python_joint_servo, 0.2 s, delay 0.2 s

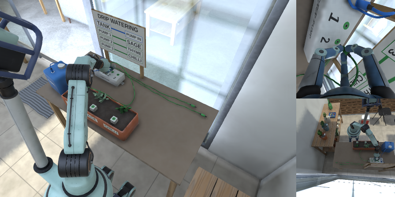R joints -38 42 75 -64 30 83, 621 392 886, 68 7 -73, 73 2 68, 10, tips 0 -15 146, 11 1 144, -13 2 145. Torso joints 192. Base. Camera -136 -432 1855, 53 35 -77, 55 -83 0
arm.servo_j([-0.669, 0.742, 1.311, -1.112, 0.516, 1.456])
arm.gripper.move(0.010)
arm.move_thumb(0.000, -0.015, 0.146)
arm.move_index(0.011, 0.001, 0.144)
arm.move_middle(-0.013, 0.002, 0.145)
torso.move(0.192)
base.move(0.000, 0.000, 0.000)

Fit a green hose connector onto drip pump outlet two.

arm.servo_j([-0.672, 0.759, 1.330, -1.201, 0.503, 1.529])
arm.gripper.move(0.000)
arm.move_thumb(0.000, -0.013, 0.144)
arm.move_index(-0.005, -0.002, 0.135)
arm.move_middle(0.005, -0.002, 0.135)
